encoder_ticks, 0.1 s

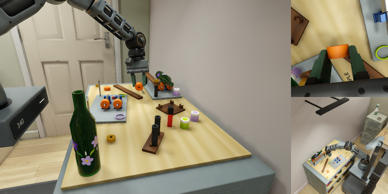R joints -23 49 77 -16 59 140, 579 168 100, 4 -25 -97, -95 30 -12, 35. Torso joints 411. Base. Camera 444 -528 317, 21 90 -37, 97 -22 1
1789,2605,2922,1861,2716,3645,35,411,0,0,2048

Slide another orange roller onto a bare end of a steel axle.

1724,2629,2926,1817,2786,3682,30,411,0,0,2048
